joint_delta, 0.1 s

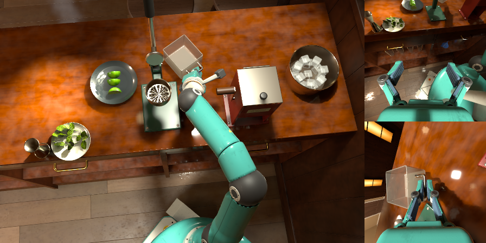R joints 23 4 95 -61 46 116, 457 -578 1071, 34 -62 -71, -81 19 -55, 6. L joints -27 -21 120 21 49 134, 322 54 1171, 36 -73 -58, -87 -49 7, 96. Torso joints 463. Camera 206 -161 2132, 16 -23 -96, -78 -63 2

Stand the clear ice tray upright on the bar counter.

R534531446548465415494 L500499500500501500500
